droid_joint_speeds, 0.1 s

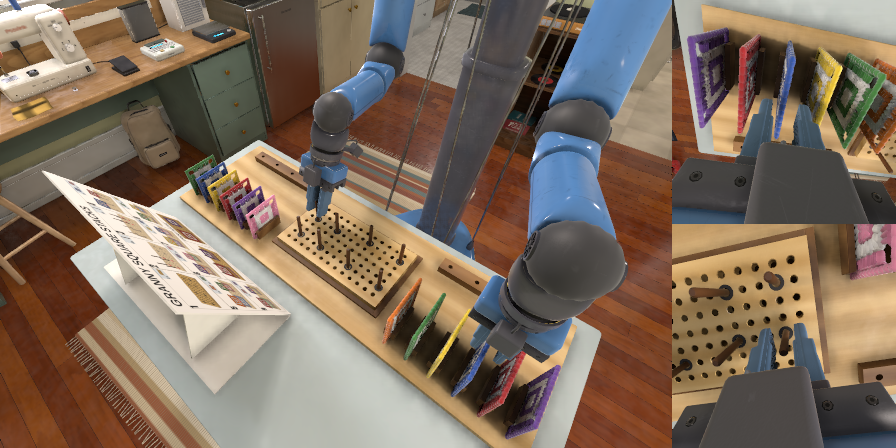R joints -16 6 97 -4 -87 16, 532 -97 77, 30 0 -96, 0 -100 0, 22. L joints 11 33 73 -1 -106 -11, 621 334 149, 0 0 -100, 0 -100 0, 25. Torso joints 804. Base. Camera 891 278 634, -48 -43 -77, -64 76 -2

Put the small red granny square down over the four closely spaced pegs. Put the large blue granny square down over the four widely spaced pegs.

[0.00, 0.07, 0.31, 0.00, -0.37, -0.03, 0.77, 0.00, 0.01, -0.01, 0.00, 0.01, 0.00, 0.74, 0.000, 0.000, 0.000, 0.00]
